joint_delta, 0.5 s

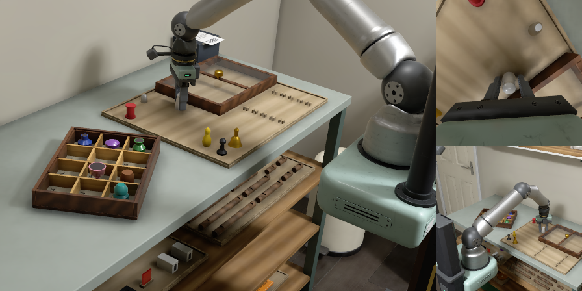R joints 15 57 21 78 -23 50 -38, 663 -27 28, 0 0 -100, 77 -64 0, 38. Torso joints 526. Camera -344 1392 834, 46 -75 -47, -83 -56 8

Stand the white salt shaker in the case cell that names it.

R500501500500500499500464
